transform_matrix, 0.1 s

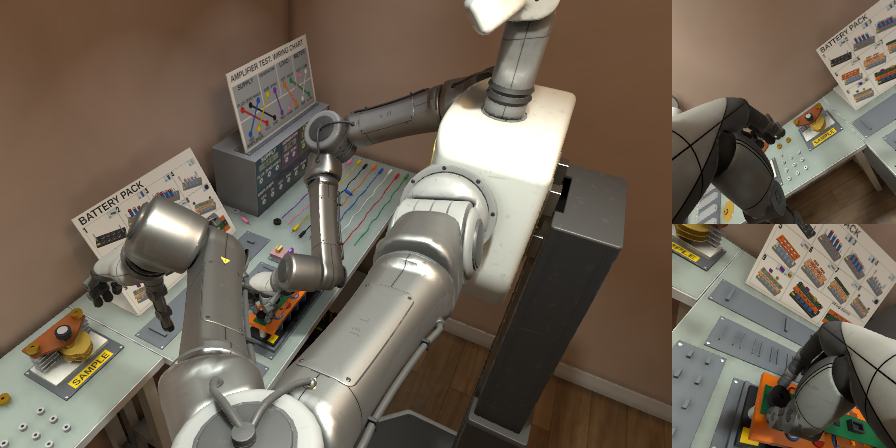R 461 94 100, 0 -1 -100, 97 -24 1, 14, tips 15 30 134, 17 71 136, 7 48 68, -11 46 60. L 464 402 423, 0 0 -100, -100 0 0, 104, tips 9 10 133, 25 -112 135, 7 -113 135, -11 -113 131. Base. Camera -19 739 1013, 33 -71 -62, -89 -46 5
right matrix: 0.235 0.972 0.004 0.461 0.972 -0.235 -0.008 0.094 -0.007 0.006 -1.000 0.100; gripper: 0.014; thumb: 0.015 0.030 0.134; index: 0.017 0.071 0.136; middle: 0.007 0.048 0.068; ring: -0.011 0.046 0.060
left matrix: -0.001 -1.000 0.002 0.464 -1.000 0.001 -0.001 0.402 0.001 -0.002 -1.000 0.423; gripper: 0.104; thumb: 0.009 0.010 0.133; index: 0.025 -0.112 0.135; middle: 0.007 -0.113 0.135; ring: -0.011 -0.113 0.131
base: 0.000 0.000 0.000

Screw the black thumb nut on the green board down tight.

right matrix: -0.223 0.975 -0.002 0.460 0.975 0.223 -0.003 0.094 -0.002 -0.003 -1.000 0.101; gripper: 0.020; thumb: 0.014 0.024 0.134; index: 0.017 0.076 0.135; middle: 0.007 0.048 0.070; ring: -0.011 0.045 0.062
left matrix: -0.001 -1.000 0.002 0.464 -1.000 0.001 0.000 0.402 0.000 -0.002 -1.000 0.423
